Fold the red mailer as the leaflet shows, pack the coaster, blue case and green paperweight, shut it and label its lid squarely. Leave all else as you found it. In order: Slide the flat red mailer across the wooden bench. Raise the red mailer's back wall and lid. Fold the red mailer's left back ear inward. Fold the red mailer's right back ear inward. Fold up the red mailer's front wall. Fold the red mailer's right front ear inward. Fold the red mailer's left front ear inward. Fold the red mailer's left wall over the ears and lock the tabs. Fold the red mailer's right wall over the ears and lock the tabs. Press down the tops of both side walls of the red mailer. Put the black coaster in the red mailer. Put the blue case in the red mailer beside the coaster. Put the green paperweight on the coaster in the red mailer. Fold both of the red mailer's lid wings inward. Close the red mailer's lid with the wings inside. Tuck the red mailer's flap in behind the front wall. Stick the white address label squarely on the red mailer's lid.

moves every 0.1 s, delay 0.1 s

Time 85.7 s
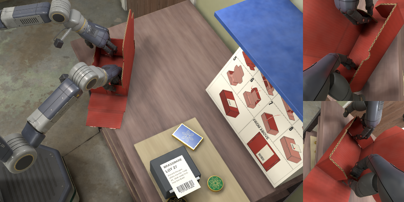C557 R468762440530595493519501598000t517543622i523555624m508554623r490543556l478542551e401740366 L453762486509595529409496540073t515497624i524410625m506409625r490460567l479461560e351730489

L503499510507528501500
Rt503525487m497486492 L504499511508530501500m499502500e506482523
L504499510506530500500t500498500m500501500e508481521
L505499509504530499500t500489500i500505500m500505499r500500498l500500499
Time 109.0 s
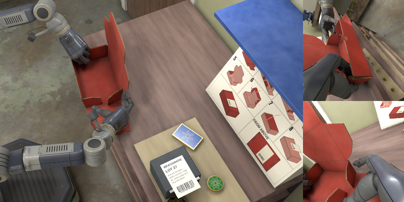C557 R465761424463542583592502540096t515488623i523602626m506606626r490540566l479538559e384742358 L436765476531592525451493587003t510468624i522451624m506449624r490456556l478458551e337734484

Rt500485492i499520489m499511493r498510529l501500515 Li496515492m498514492
Rt502481488i498521485m499519487r495545547l497521541
Rt501483487i498515488m498519487r496578534l492563538
Rt504490491i499509491m499512491r498571510l489583506 Lt507466485m499516490
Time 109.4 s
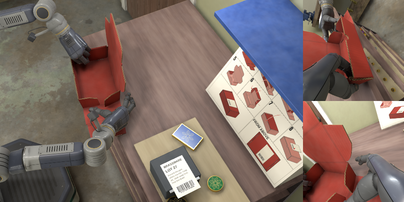C557 R465761424463542583592502540096t516470613i522624614m505622616r486566610l477548593e384742358 L436765476531592525451493587003t509468624i522452624m506448624r490456556l478458551e337734484

Rt502496495i500504495m499506495r502545490l493558487
Rt498499498r502518491l500522485
Rr502509495l501508491
R492500499500502500500r501504498l500506493
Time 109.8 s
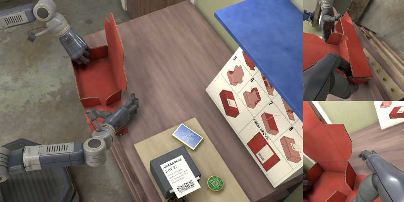C557 R465761424463542583592502540096t516464606i521629607m504631608r487628606l470620589e384742358 L436765476531592525451493587003t510468624i522452624m505448624r490456556l478458551e337734484

R480502500500504500500
R476503505500505500500
R483503513500506499500
R491502517500506499500 Lt507469487i497513493m499515490
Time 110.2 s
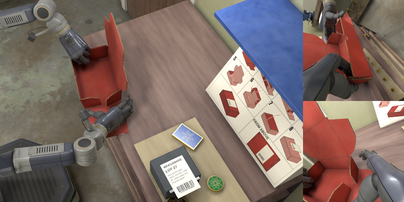C557 R458762425468542585594502534096t515464606i521630607m504631608r488631605l469625583e374742353 L436765476531592525451493587003t510468624i522452624m505448624r490456556l478458551e337734484

R495501516500506500500 Lt506475491i498510495m500511493
R496500510 Lt506474491
R498499504501502500500 Lt506470488i496513493m498510494
Lt506467486i495515492
